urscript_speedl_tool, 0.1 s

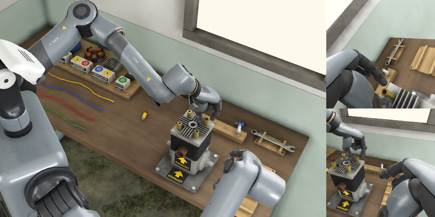R 195 940 683, -48 83 30, 54 0 84, 71, tips 16 -13 122, 29 105 124, 6 44 75, -13 40 66. L 162 999 937, 0 100 0, -90 0 -44, 10, tips 17 -28 123, 25 -65 124, 6 -44 74, -13 -40 66. Base. Camera 1219, 1 72 70, 100 -2 0

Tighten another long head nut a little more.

speedl(in_tool([0.000, 0.000, 0.000, 0.00, 0.00, 0.00]), a=5) # right
rq_move(67) # right
set_thumb([0.000, 0.000, 0.000]) # right
set_index([0.000, 0.000, 0.000]) # right
set_middle([0.000, 0.000, 0.000]) # right
set_ring([0.000, 0.000, 0.000]) # right
speedl(in_tool([-0.111, 0.067, -0.044, 0.00, -0.01, 0.61]), a=5) # left
rq_move(226) # left
set_thumb([0.000, 0.000, 0.000]) # left
set_index([0.000, 0.000, 0.000]) # left
set_middle([0.000, 0.000, 0.000]) # left
set_ring([0.000, 0.000, 0.000]) # left
set_base([0.000, 0.000, -0.01])
